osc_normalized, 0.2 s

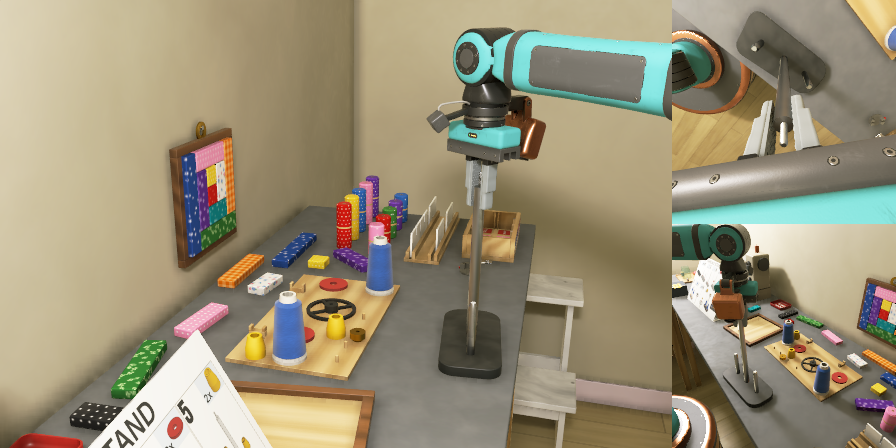R 460 -156 261, 0 0 -100, 94 -33 0, 17. Base. Camera 30 867 572, 54 -78 -31, -82 -57 0

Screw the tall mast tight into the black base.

[0.000, 0.002, -0.001, 0.000, 0.001, -0.645, 1.00, 0.000, 0.000, 0.000]
